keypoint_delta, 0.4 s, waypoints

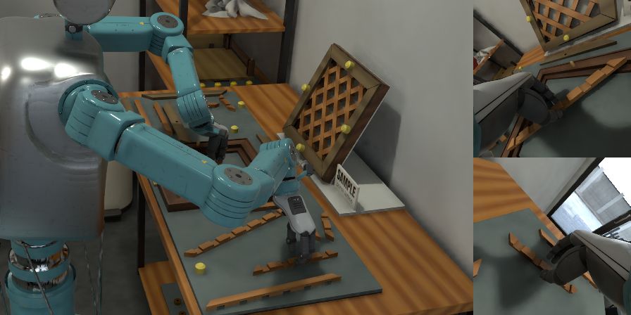R 204 925 1262, 0 100 0, 42 0 -91, 26, tips 15 26 124, 21 67 125, 4 67 125. L 14 918 1644, 2 100 -1, -45 0 -90, 11, tips 15 -32 124, 21 -58 126, 4 -59 125. Base. Camera 965, 4 48 88, 100 -8 0

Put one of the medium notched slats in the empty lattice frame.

R500514500505500490495500510t500505500i500493500m500493500 L500512502505500510495500490t501488496i499509497m500504498 B500500500
